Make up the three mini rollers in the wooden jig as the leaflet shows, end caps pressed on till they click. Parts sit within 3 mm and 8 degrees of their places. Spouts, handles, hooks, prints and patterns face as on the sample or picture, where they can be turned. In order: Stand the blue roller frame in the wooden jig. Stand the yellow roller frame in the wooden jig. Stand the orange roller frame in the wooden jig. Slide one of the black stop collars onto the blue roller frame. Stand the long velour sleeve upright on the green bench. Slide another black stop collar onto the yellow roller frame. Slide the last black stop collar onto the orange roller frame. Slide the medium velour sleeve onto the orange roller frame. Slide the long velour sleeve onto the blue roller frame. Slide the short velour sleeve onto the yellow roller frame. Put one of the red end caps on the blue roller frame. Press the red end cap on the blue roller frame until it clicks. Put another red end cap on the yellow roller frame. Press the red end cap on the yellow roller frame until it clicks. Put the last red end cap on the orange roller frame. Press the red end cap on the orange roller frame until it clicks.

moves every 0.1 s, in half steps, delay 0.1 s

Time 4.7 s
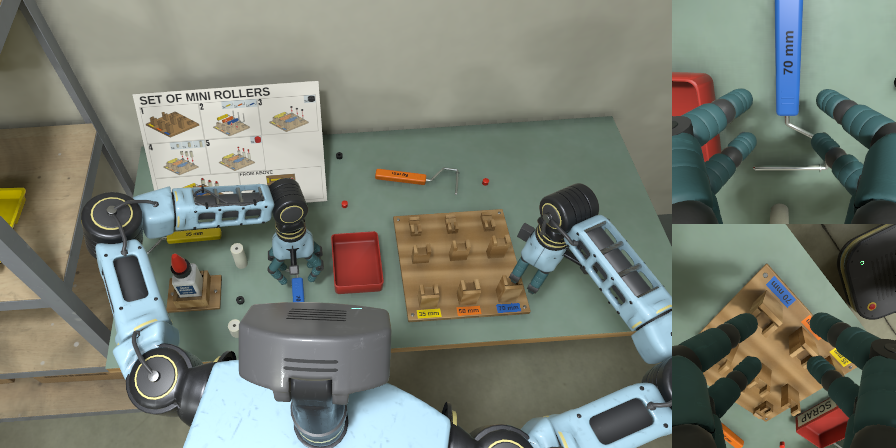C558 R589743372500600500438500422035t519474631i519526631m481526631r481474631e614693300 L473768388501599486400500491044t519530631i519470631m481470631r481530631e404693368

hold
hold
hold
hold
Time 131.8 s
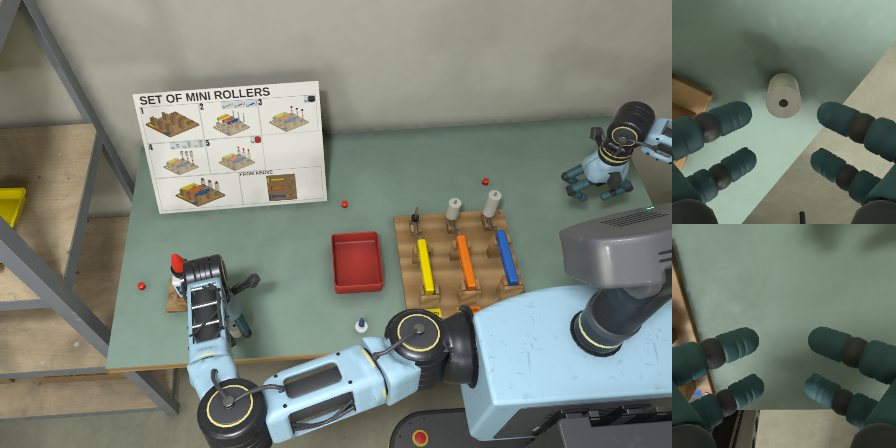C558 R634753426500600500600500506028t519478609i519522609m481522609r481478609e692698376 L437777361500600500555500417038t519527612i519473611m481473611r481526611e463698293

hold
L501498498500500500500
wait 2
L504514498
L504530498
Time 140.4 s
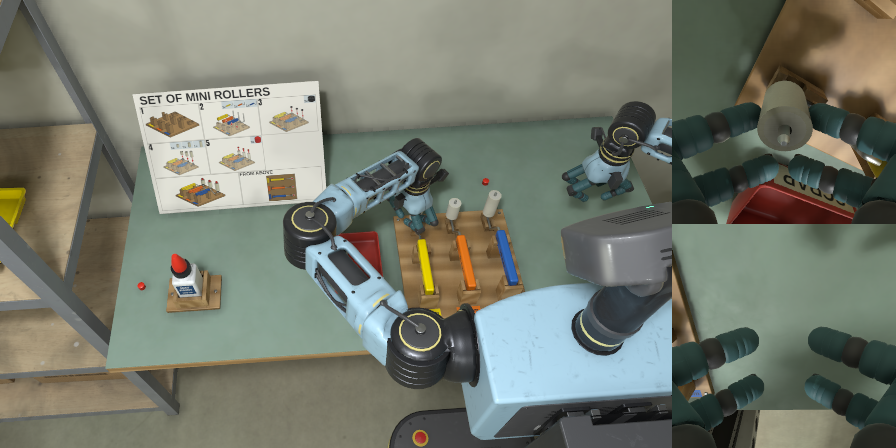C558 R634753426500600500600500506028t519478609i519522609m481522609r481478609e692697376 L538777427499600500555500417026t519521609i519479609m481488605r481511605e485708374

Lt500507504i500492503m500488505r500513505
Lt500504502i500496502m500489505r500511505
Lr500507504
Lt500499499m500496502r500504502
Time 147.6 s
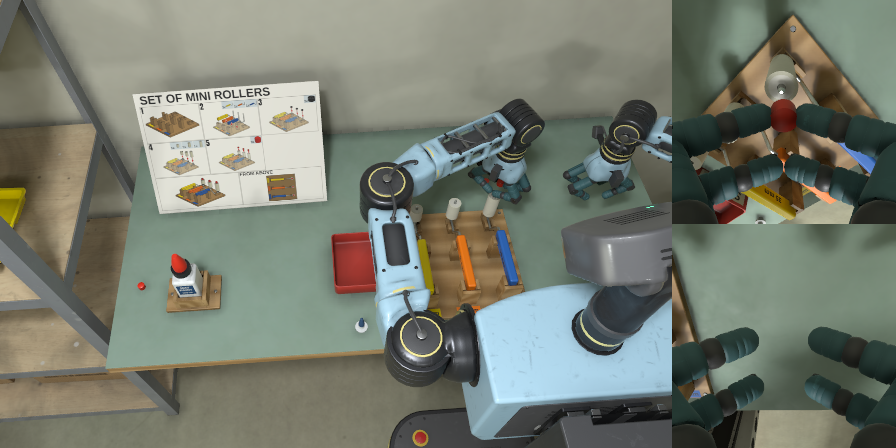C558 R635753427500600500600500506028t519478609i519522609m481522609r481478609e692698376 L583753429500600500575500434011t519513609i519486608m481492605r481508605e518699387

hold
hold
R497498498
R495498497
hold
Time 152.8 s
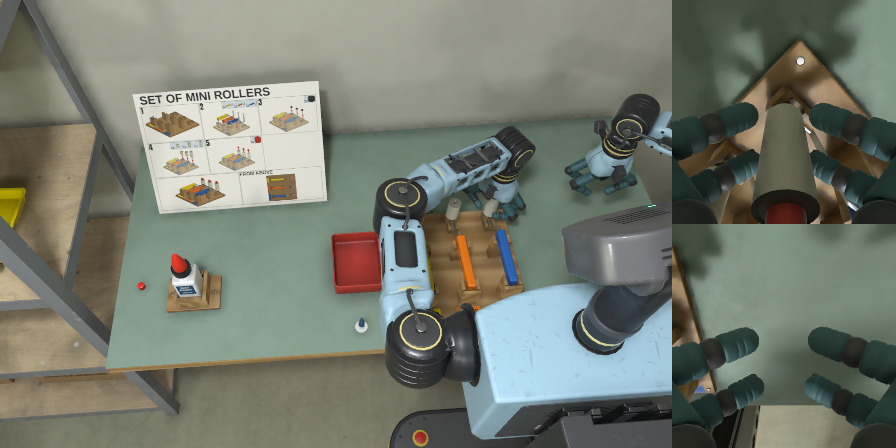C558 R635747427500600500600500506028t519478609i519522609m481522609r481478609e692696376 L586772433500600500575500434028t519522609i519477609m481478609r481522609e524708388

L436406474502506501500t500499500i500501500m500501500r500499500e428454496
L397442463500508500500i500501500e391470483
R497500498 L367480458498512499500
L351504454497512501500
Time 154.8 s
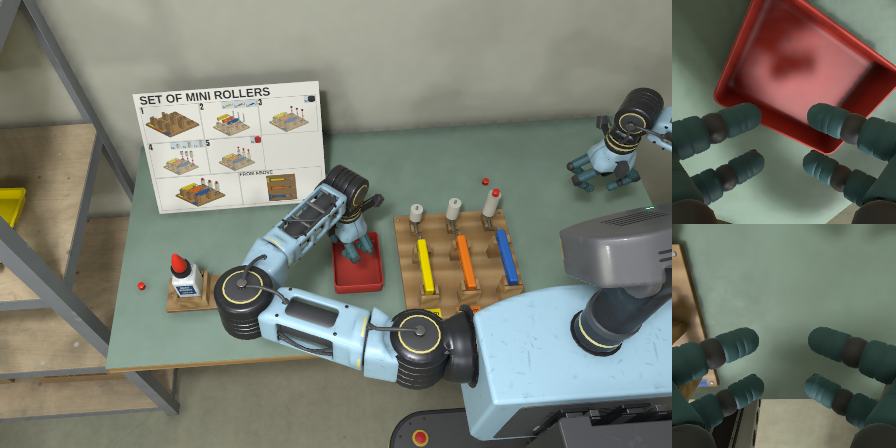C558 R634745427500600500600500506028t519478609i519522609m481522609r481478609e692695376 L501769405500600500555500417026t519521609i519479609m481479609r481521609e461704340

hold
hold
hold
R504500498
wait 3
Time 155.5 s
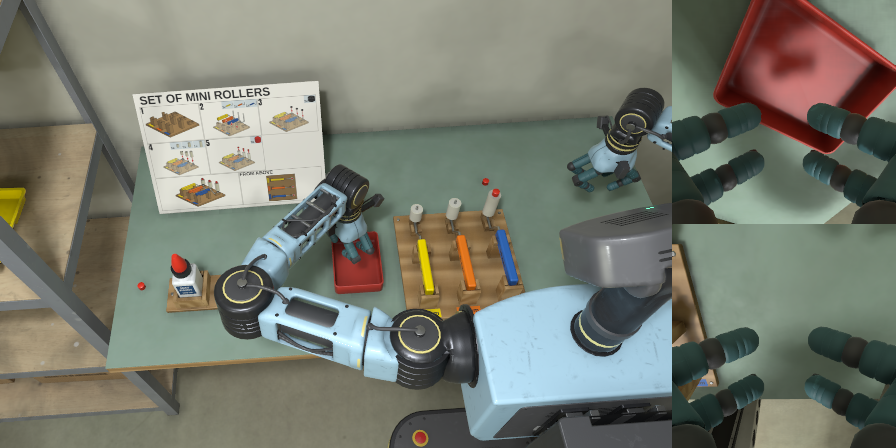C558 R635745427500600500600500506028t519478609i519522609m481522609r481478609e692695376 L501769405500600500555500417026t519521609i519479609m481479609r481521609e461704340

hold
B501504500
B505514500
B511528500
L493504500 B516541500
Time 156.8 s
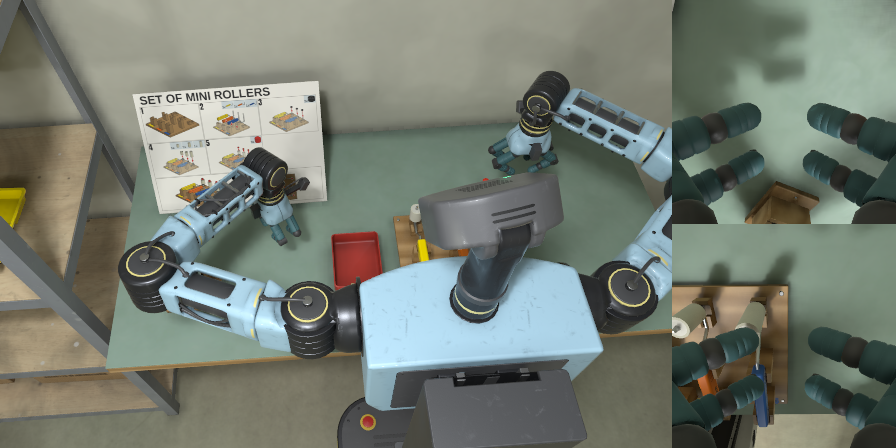C558 R594745439500600500600500507028t519478609i519522609m481522609r481478609e653696388 L461770417501600500555500417026t519521609i519479609m481479609r481521609e421704353

hold
hold
hold
hold
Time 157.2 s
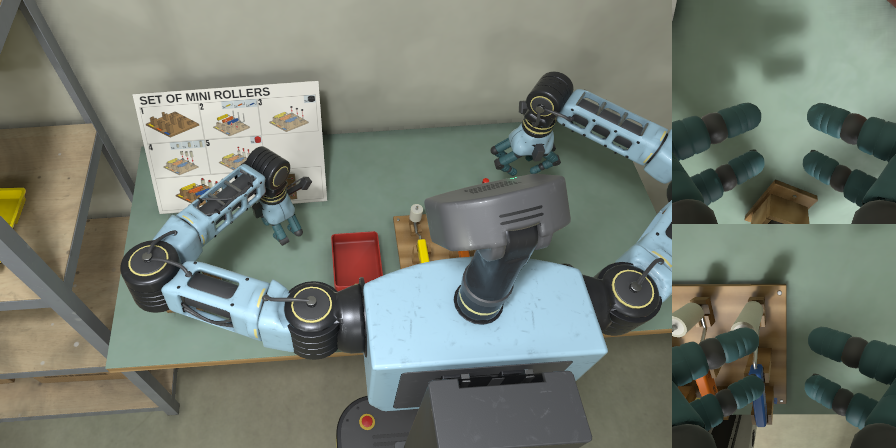C558 R596745439500600500600500507028t519478609i519522609m481522609r481478609e653695388 L463769417500600500555500417026t519521609i519479609m481479609r481521609e422704352

hold
hold
hold
hold
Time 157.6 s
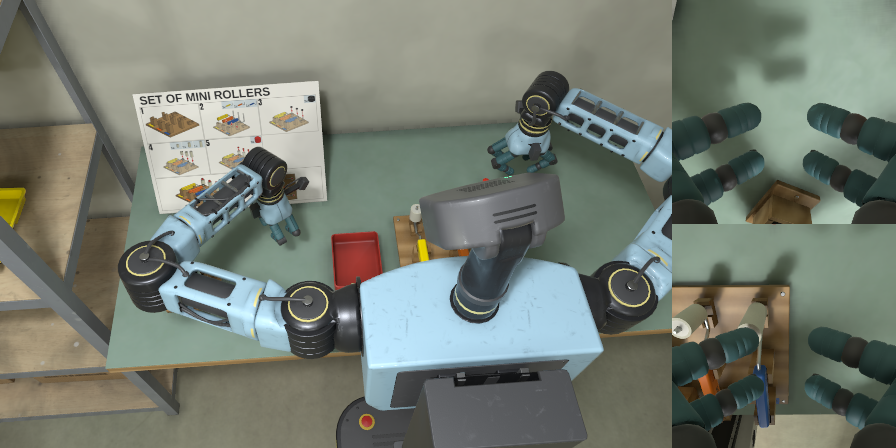C558 R595745439500600500600500507028t519478609i519522609m481522609r481478609e653695388 L462769417500600500555500417026t519521609i519479609m481479609r481521609e422704352

hold
L497498498
L481490500500502500500
L458480501
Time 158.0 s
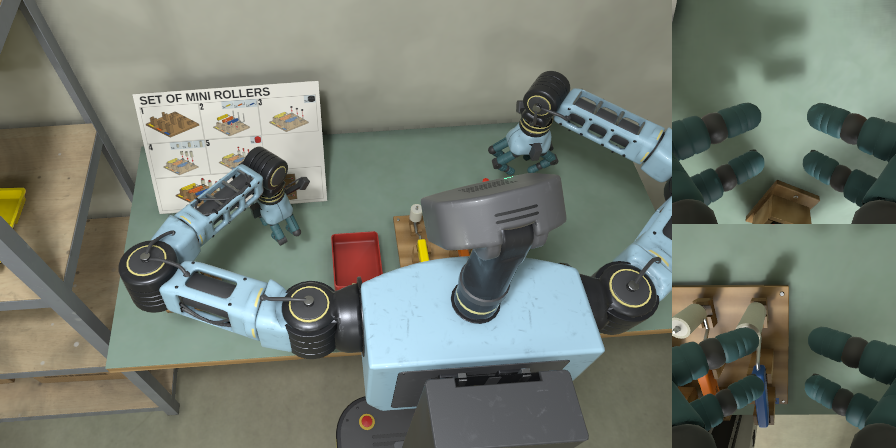C558 R595745439500600500600500507028t519478609i519522609m481522609r481478609e653696388 L462769417500600500555500417026t519521609i519479609m481479609r481521609e422704352

L425466505500506500500
L396456505500508500500
L374450505500510500500
L362448502500510500500
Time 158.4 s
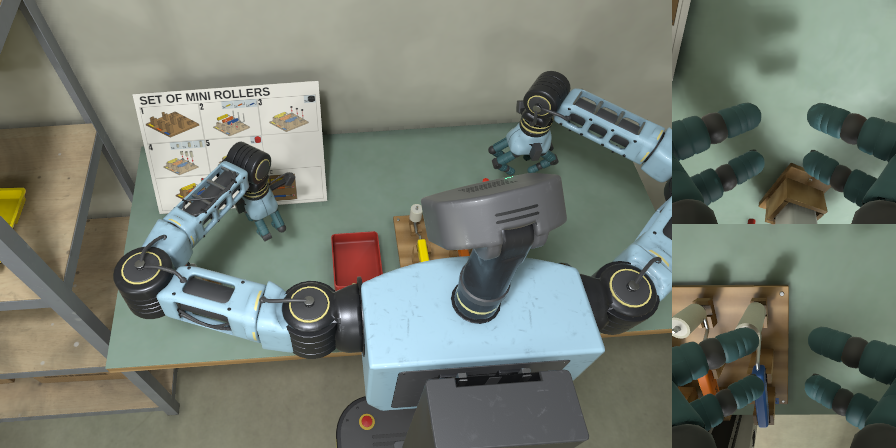C558 R595745439500600500600500507028t519478609i519522609m481522609r481478609e653696388 L449764418501600500552500415026t519521609i519479609m481479609r481521609e420702346

L355452495502510501500
L352458488501510503500
L350466480501510503500
L351474471499510502500
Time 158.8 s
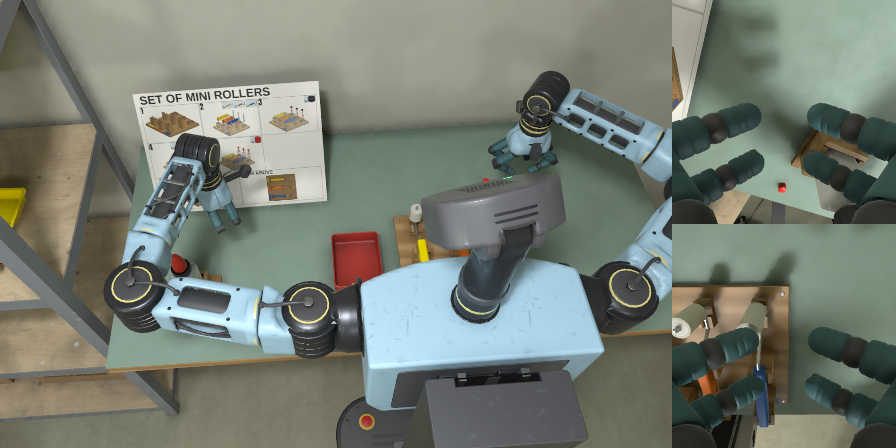C558 R595745439500600500600500507028t519478609i519522609m481522609r481478609e653696388 L426757418501600500548500412026t519521609i519479609m481479609r481521609e419701340

L352488462499510502500
L355502452499510502500
L361524442501512503500
L372544432501512503500
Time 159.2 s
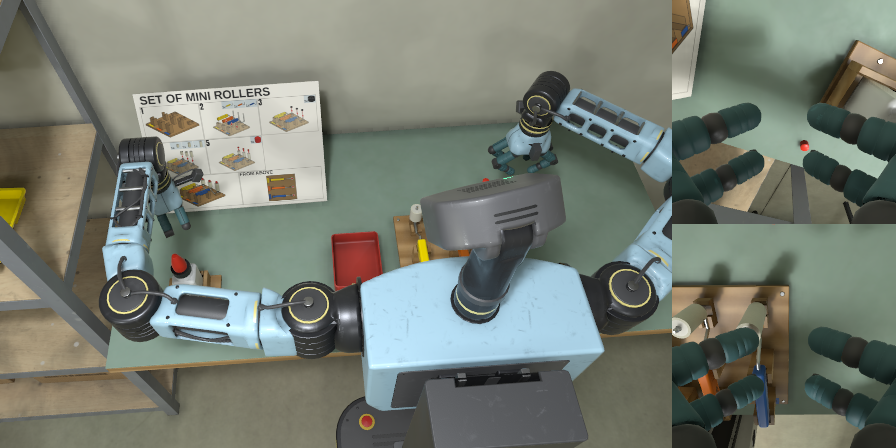C558 R595745439500600500600500507028t519478609i519522609m481522609r481478609e653696388 L402755412501600500542499409026t519521609i519479609m481479609r481521609e419701337

L392570424501512503500
L409588420501512503500
L430600420501512503500
L449600425501510503500
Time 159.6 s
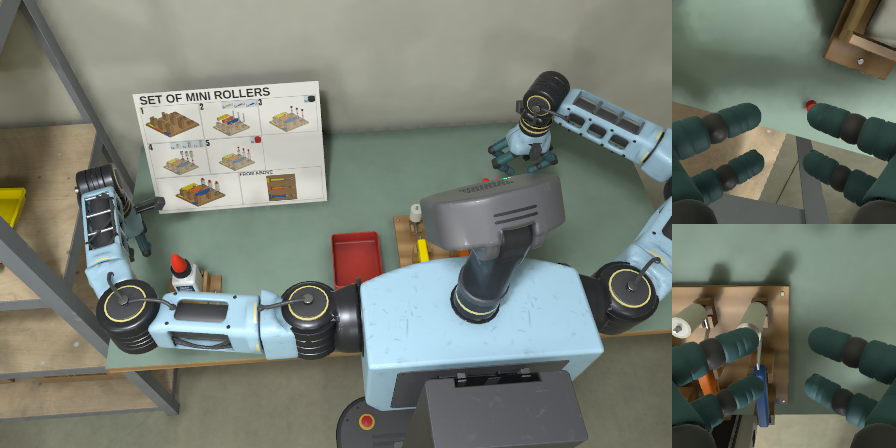C558 R595745439500600500600500507028t519478609i519522609m481522609r481478609e653696388 L383769399501600500535500406026t519521609i519479609m481479609r481521609e418702332

L466584439501508503500
L479564455
L490538472
hold
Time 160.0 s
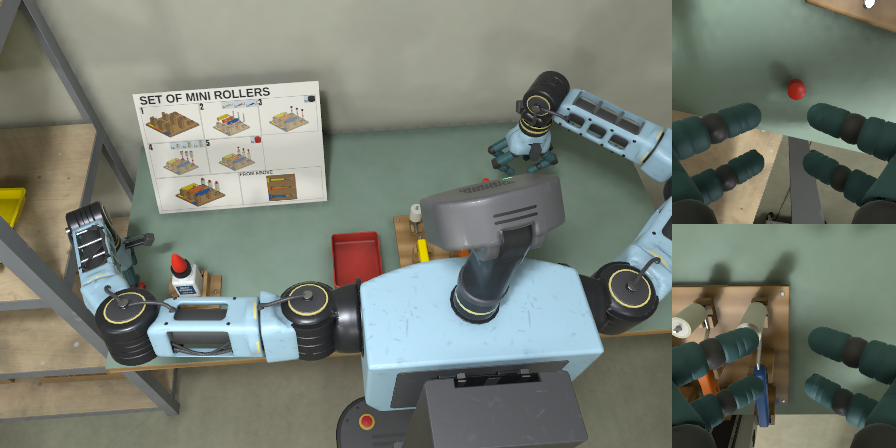C558 R595745439500600500600500507028t519478609i519522609m481522609r481478609e653696388 L378780391501600500532500405026t519521609i519479609m481479609r481521609e418702330

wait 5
L503496499
hold
hold
L503498499
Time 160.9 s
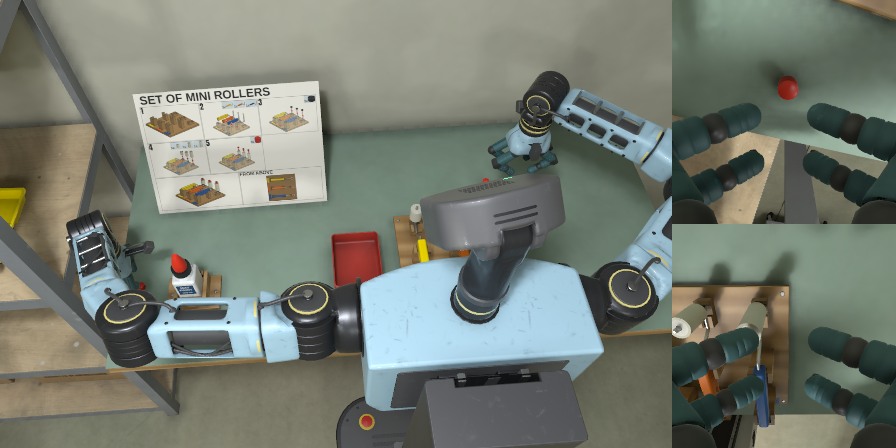C558 R595745439500600500600500507028t519478609i519522609m481522609r481478609e653696388 L378782390500600500532500405026t519521609i519479609m481479609r481521609e418702329

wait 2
L503512495
L503528495
L503542495
L503546495
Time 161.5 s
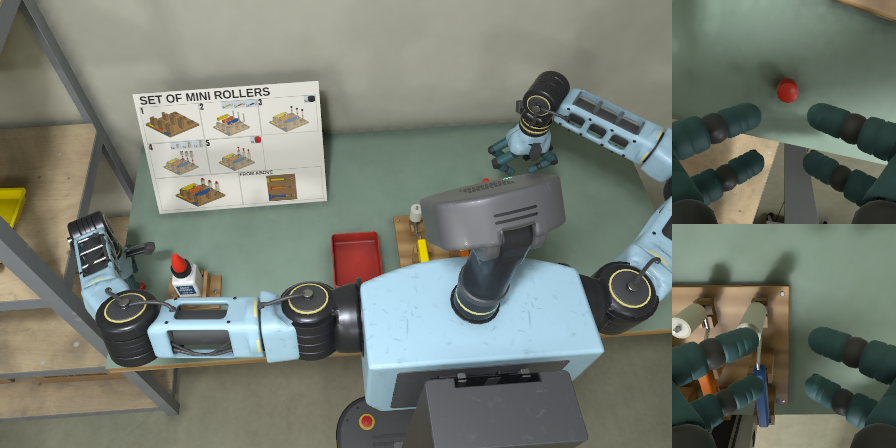C558 R595745439500600500600500507028t519478609i519522609m481522609r481478609e653696388 L378784390500600500532500405026t519521609i519479609m481479609r481521609e418703331

L502540497
L502530497
L502516497
hold
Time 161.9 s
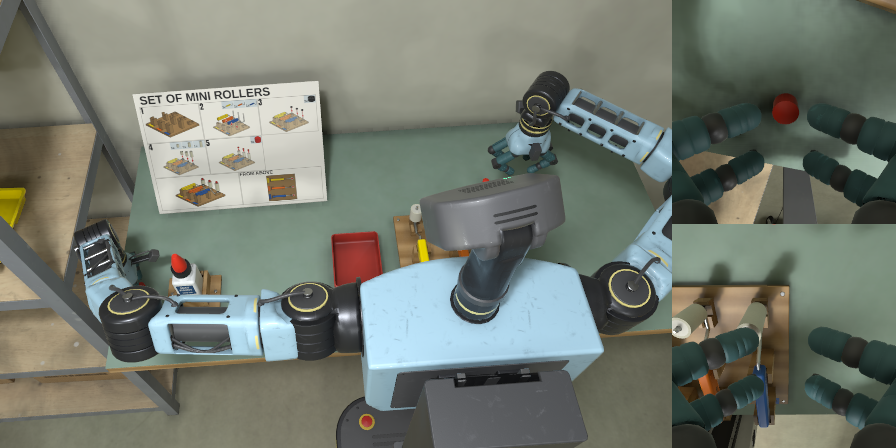C558 R595745439500600500600500507028t519478609i519522609m481522609r481478609e653696388 L378791390500600500532500405026t519521609i519479609m481479609r481521609e418704332

hold
hold
Lt500495500i500506500m500506500r500494500
Li500510500m500510500r500490500
L503498499t500495500i500505500m500505500r500495500
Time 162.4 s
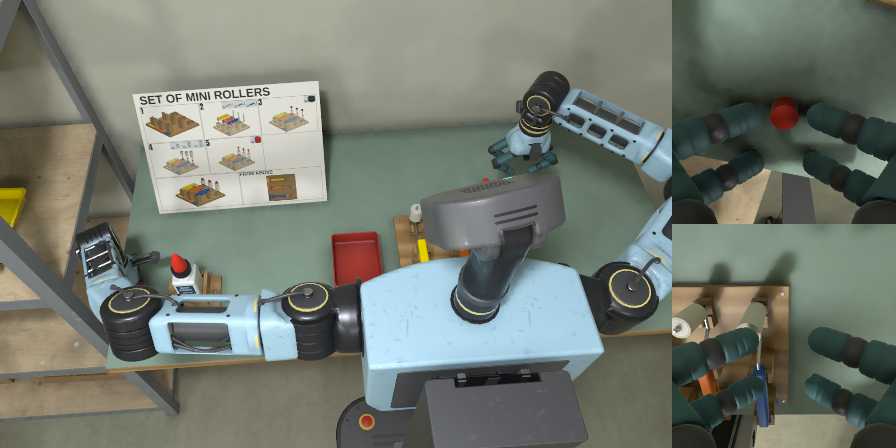C558 R595745439500600500600500507028t519478609i519522609m481522609r481478609e653696388 L378792390500600500532500405019t519518609i519483609m481483609r481517609e418704332

Lt500495500i500505500m500505500r500495500
Lt500497500i500503500m500503500r500497500
Lt500499499i500503499m500502499r500498499
Lt500499497i500505496m500504497r500496497
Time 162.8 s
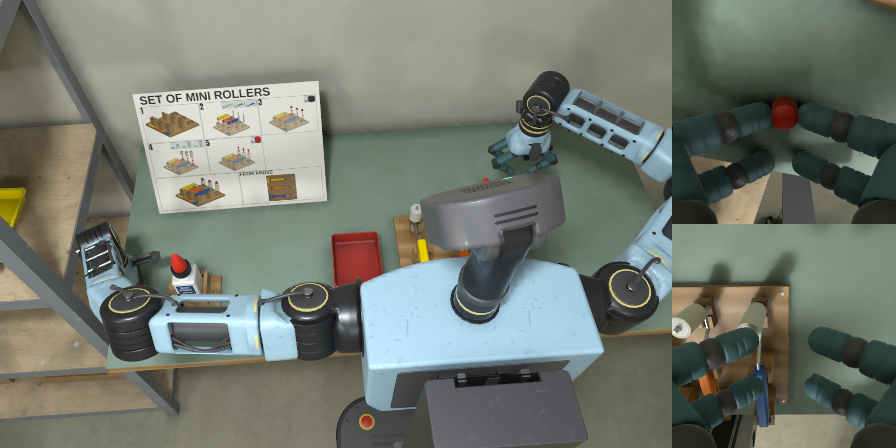C558 R595745439500600500600500507028t519478609i519522609m481522609r481478609e653696388 L378792390500600500532500405013t519515609i519486610m481487609r481512609e418704333

Lt500497497i500507495m500505496r500495496
L501496498
L503476499i500506497
L506450502500504500500t500496498
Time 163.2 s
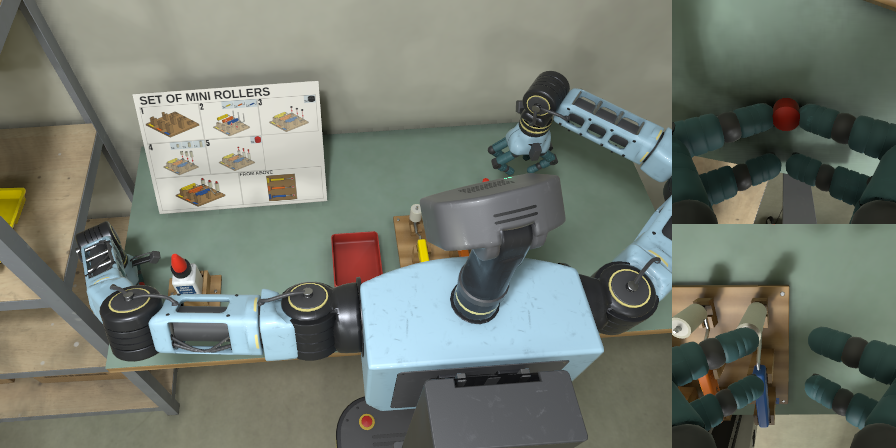C558 R595745439500600500600500507028t519478609i519522609m481522609r481478609e653696388 L378791390500600500532500405011t519515608i519488608m481492605r481508605e418704332

L522416514500512500500m500501500r500499500
L541392529500522500500
L558374546500530500500
L570368554500536500500
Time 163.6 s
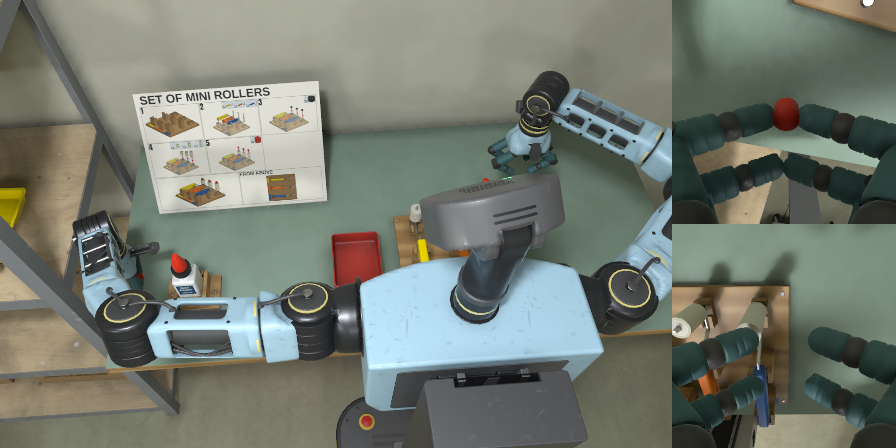C558 R595745439500600500600500507028t519478609i519522609m481522609r481478609e653696388 L383776394500600500522500403011t519515608i519487608m481492605r481507605e418701328

L574364559498540499500
L578366559498542499500
L586370559498544499500
L596378559500544500500
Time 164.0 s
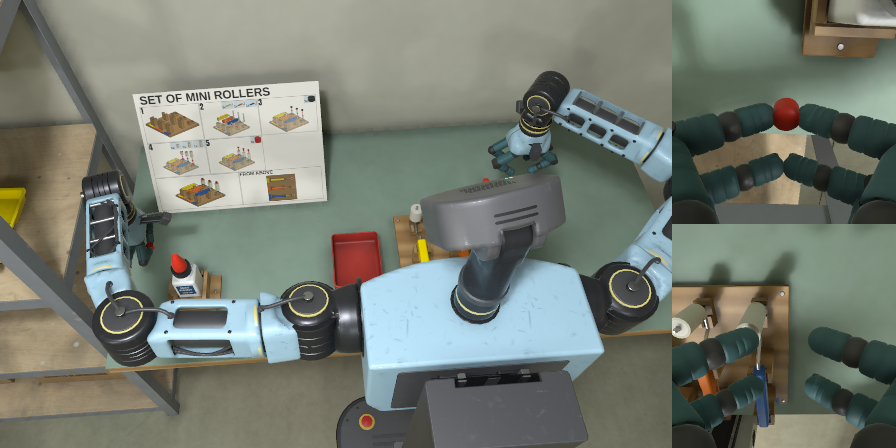C558 R595745439500600500600500507028t519478609i519522609m481522609r481478609e653696388 L394757402500600500503500400011t519515608i519487608m481493605r481507605e418700330

L612392560500546500500
L623406560500548500500
L636424559498548499500
L644438554498548499500
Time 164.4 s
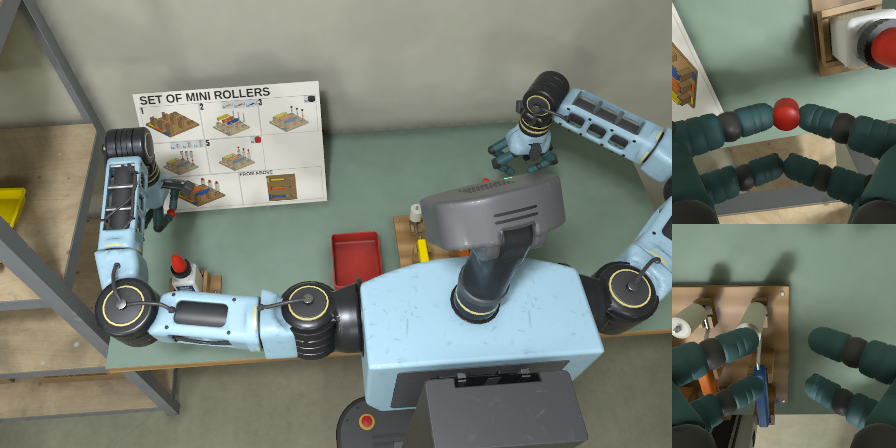C558 R595745439500600500600500507028t519478609i519522609m481522609r481478609e653696388 L411740412500600500478500403011t519515608i519487608m481493605r481507605e419700339

Re497500501 L650454552498546499500e514492574
L655466548501544498500
L659478546501544498500
L662488542499544497500
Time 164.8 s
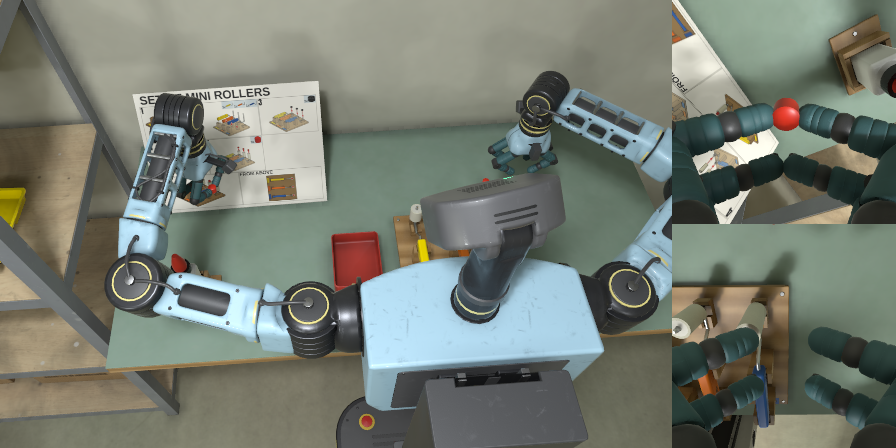C558 R595745439500600500600500507028t519478609i519522609m481522609r481478609e653695388 L438732422499600500451500413011t519515608i519487608m481493605r481507605e421699350

L663496541498542499500
L663500541499542497500
L662506538501542498500
L663514533501542498500e560500595
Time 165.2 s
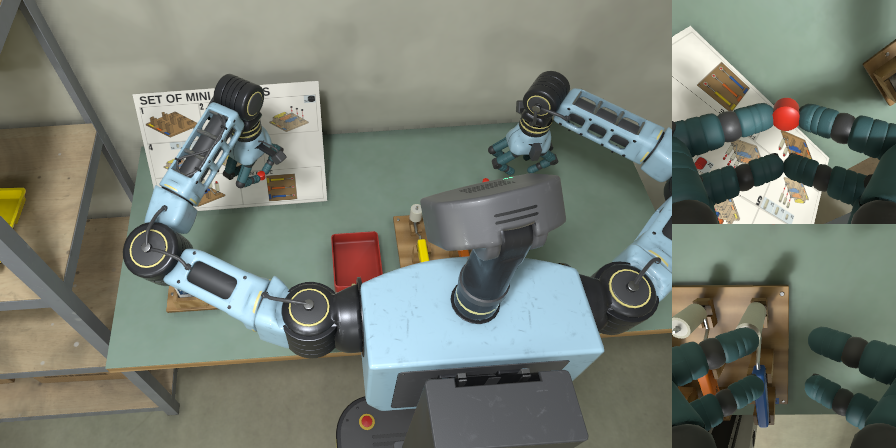C558 R595745439500600500600500507028t519478609i519522609m481522609r481478609e653695388 L464732429499600499432499427011t519515608i519487609m481493605r481507605e428699366

L663524526501544498500e566502592
L663534522499544497500e571502585
L660544515499544497500e576512581
L658552511499544497500e583516577
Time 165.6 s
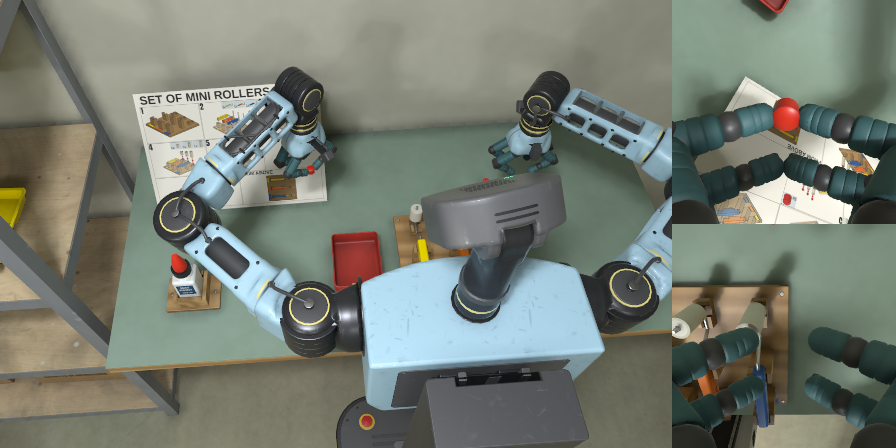C558 R595745439500600500600500507028t519478609i519522609m481522609r481478609e653695388 L487736433499600499418499443011t519515608i519487609m481493605r481507605e439699380

L656558507501542498500t500497499i500507496
L654564503501542498500
L651570500501542498500
L648574497501542496500
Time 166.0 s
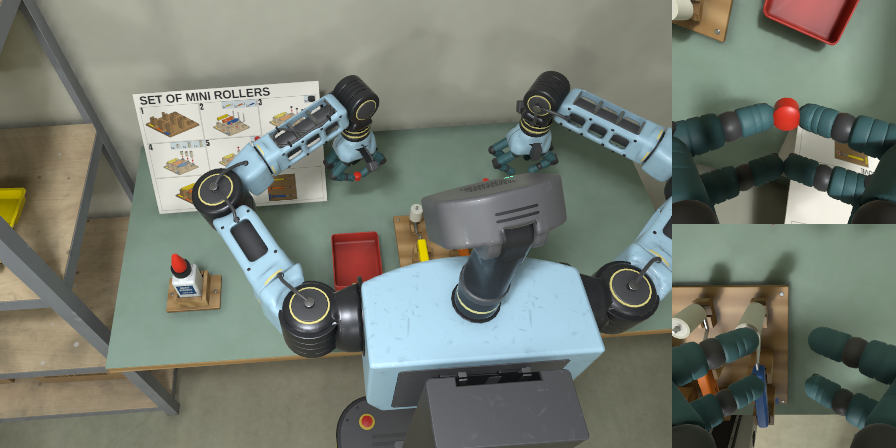C558 R595745439500600500600500507028t519478609i519522609m481522609r481478609e653695388 L512745435499600499407498464011t519515609i519488608m481493605r481507605e454703391

L643576494501542496500
L631572493502538497500
L608560492501532498500
L578546494501524498500e567516515
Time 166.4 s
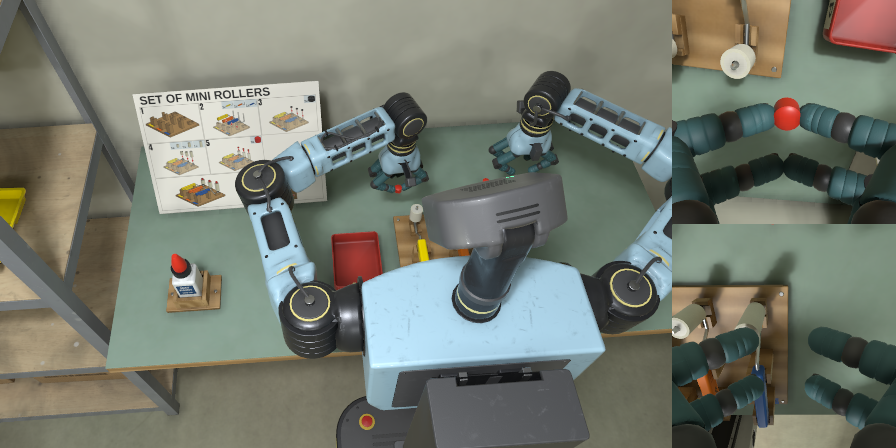C558 R596745439500600500600500507028t519478609i519522609m481522609r481478609e653695388 L536758434499600499401499488011t519515609i519488608m481493605r481507605e470708397

L547528495e542508509
L521514497e519504503
Le504498501
hold
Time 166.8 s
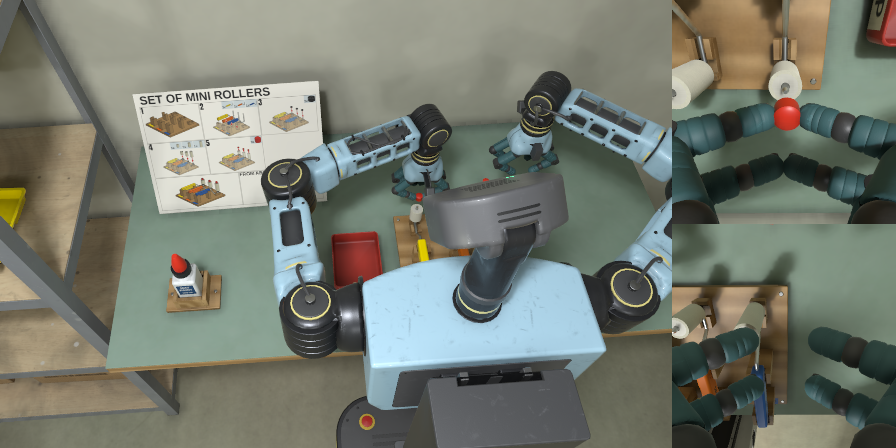C558 R596745439500600500600500507028t519478609i519522609m481522609r481478609e653695388 L543761434500600499400500494011t519515609i519488608m481493605r481507605e475709398

hold
hold
L498516499502500501500
L497530501501500503500
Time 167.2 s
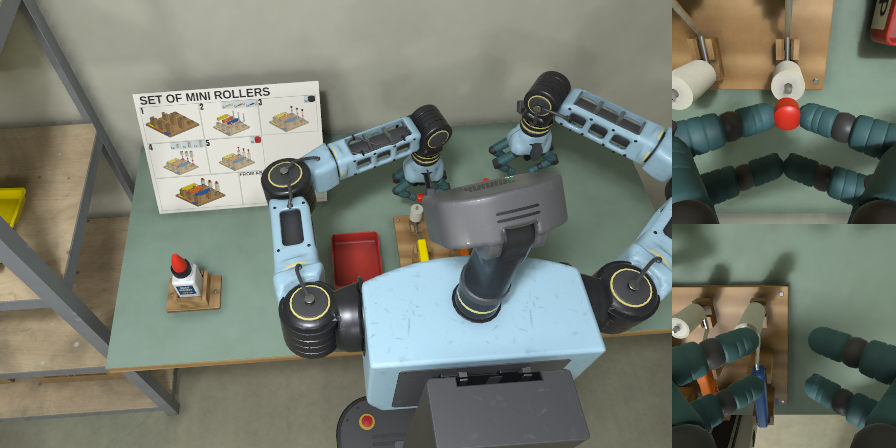C558 R596745439500600500600500507028t519478609i519522609m481522609r481478609e653695388 L543762434500600499400500494011t519515609i519488608m481493605r481507605e475709398

L497536501
L497532501501500503500
L498526499
L498524496
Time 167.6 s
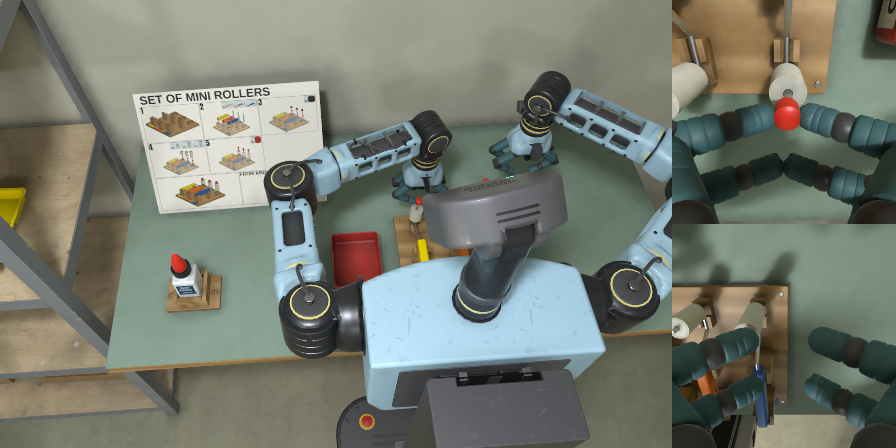C558 R596745439500600500600500507028t519478609i519522609m481522609r481478609e653695388 L542768434498600499400498494011t519515609i519488608m481493605r481507605e476711398

L498520496
L498518499
hold
L498506499
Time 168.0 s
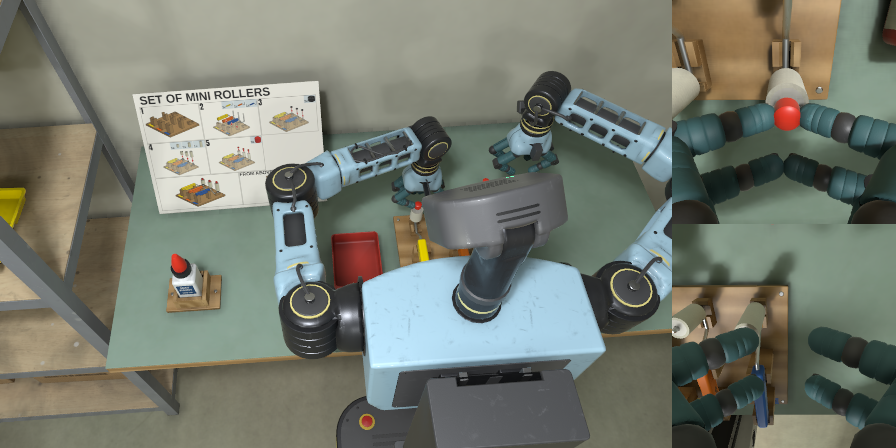C558 R596745439500600500600500507028t519478609i519522609m481522609r481478609e653695388 L542770434498600499400498494011t519515609i519488608m481493605r481507605e476713398

hold
hold
hold
hold
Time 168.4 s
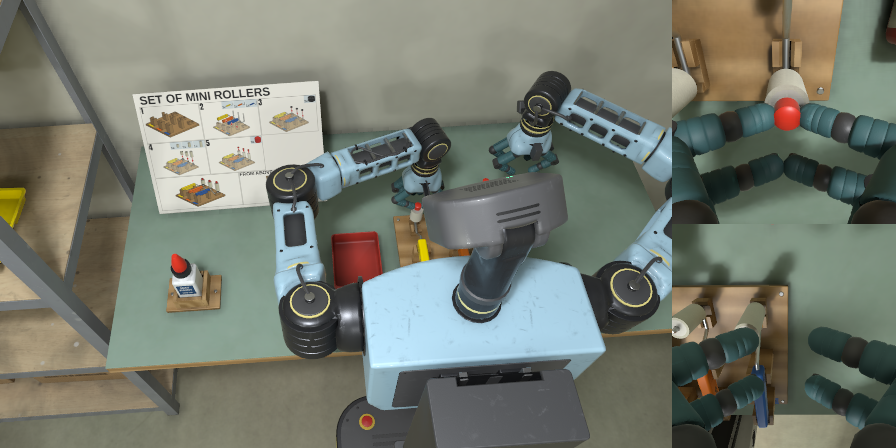C558 R596745439500600500600500507028t519478609i519522609m481522609r481478609e653695388 L542771434498600499400498494011t519515609i519488608m481493605r481507605e476713398

hold
L495500497
hold
hold
hold
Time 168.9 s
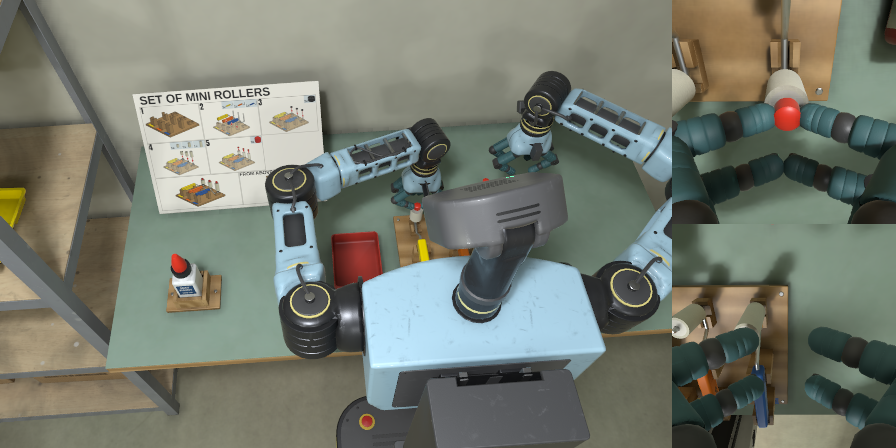C558 R596745439500600500600500507028t519478609i519522609m481522609r481478609e653695388 L542771434498600499400498494011t519515609i519488608m481493605r481507605e476713398

Lt500495497i500505497
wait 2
Lt500498499i500503498
L497498498t500500501i500501500
Lt500502500i500498500m500498500r500502500
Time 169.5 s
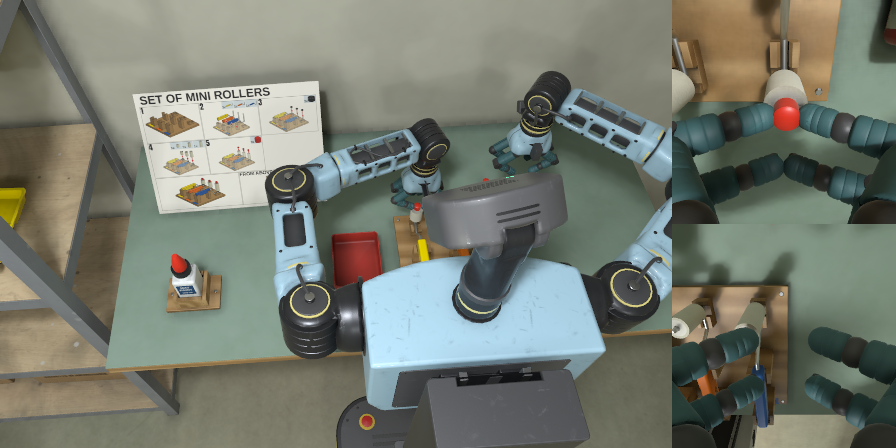C558 R596745439500600500600500507028t519478609i519522609m481522609r481478609e653695388 L542771434498600499400498494011t519515609i519487609m481493605r481507605e476713398

Lt500504500i500496500m500496500r500504500
L499498497t500509499i500490499m500488501r500513501
Lt500512502i500486501m500485504r500516504
L499498497t500507501i500490501m500486504r500514504
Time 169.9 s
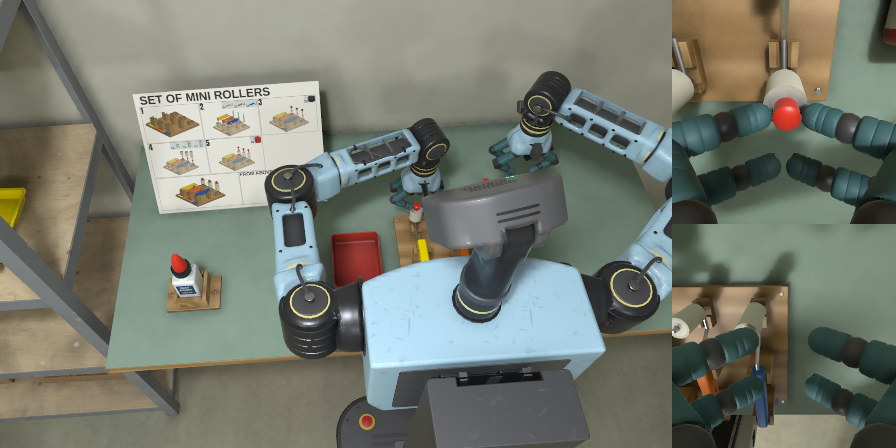C558 R596745439500600500600500507028t519478609i519522609m481522609r481478609e653695388 L542771434498600499400498494023t519521609i519482609m481486606r481514606e476713398

hold
Lm500495502
Lr500502501
hold
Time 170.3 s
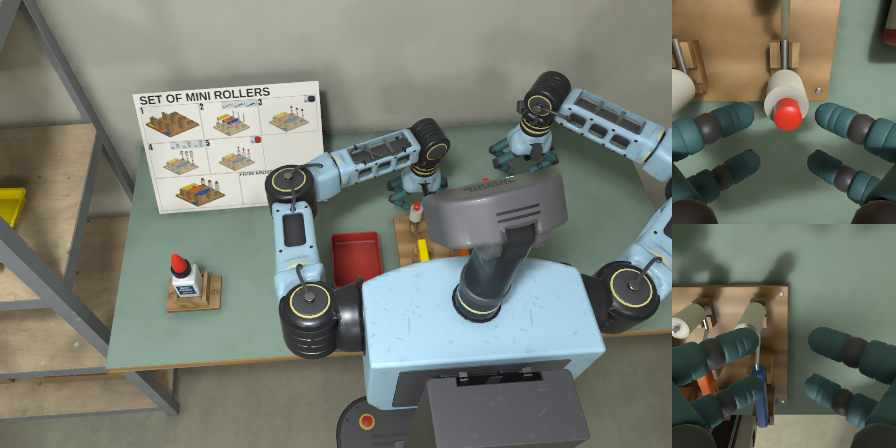C558 R596745439500600500600500507028t519478609i519522609m481522609r481478609e653695388 L542771434498600499400498494035t519526610i519475610m481475610r481525610e476713398

hold
L498508492
L497524479501500498500r500501500
L498544470
L497562469501498496500
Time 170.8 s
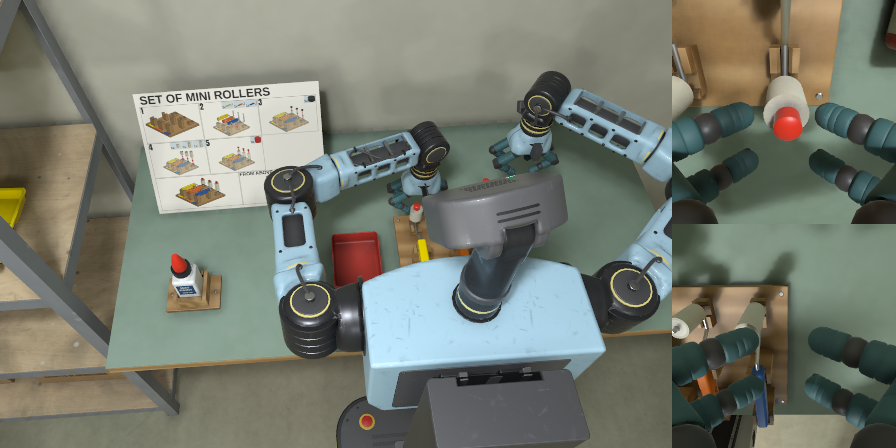C558 R596745439500600500600500507028t519478609i519522609m481522609r481478609e653695388 L542775431499600500400499494035t519526610i519475610m481475610r481526610e474715397

L498568477
L498564484
L498554492
L499542494
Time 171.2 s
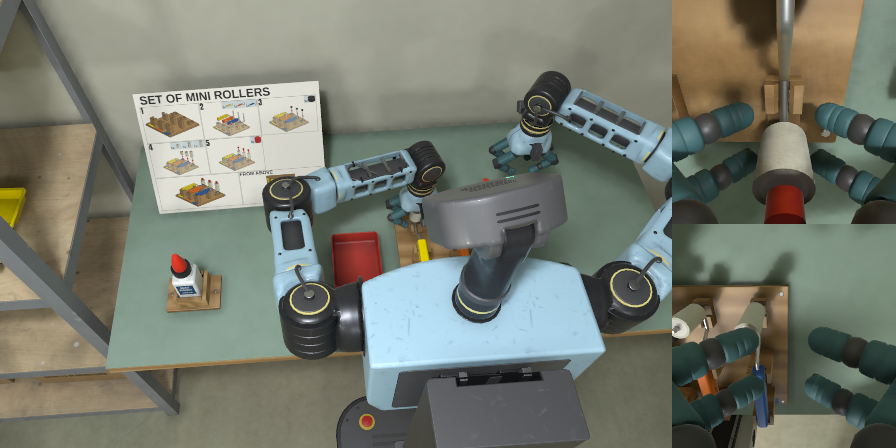C558 R596745439500600500600500507028t519478609i519522609m481522609r481478609e653695388 L542785429500600500400500493035t519526610i519475610m481475610r481526610e474720396

L499534497
L497530498
L497534498
hold
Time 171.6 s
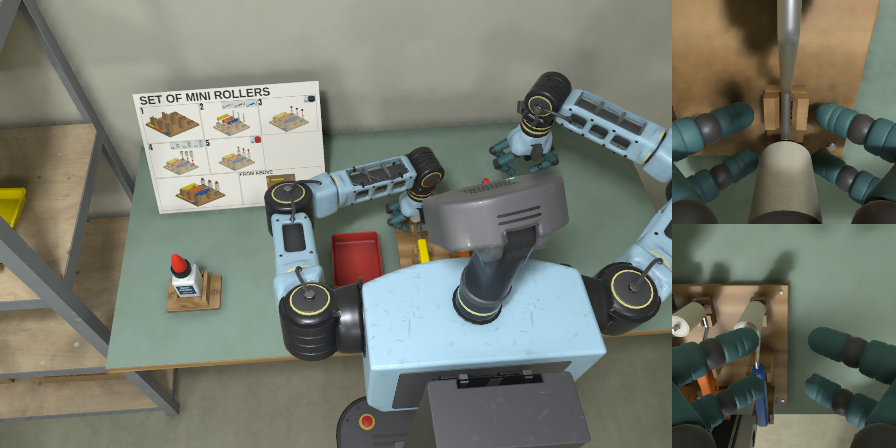C558 R596745438500600500600500507028t519478609i519522609m481522609r481478609e653695388 L542787429500600500400500493035t519526610i519475610m481475610r481526610e474721396

hold
hold
R497518512 L495508497
R493538522 L495482497e495486504
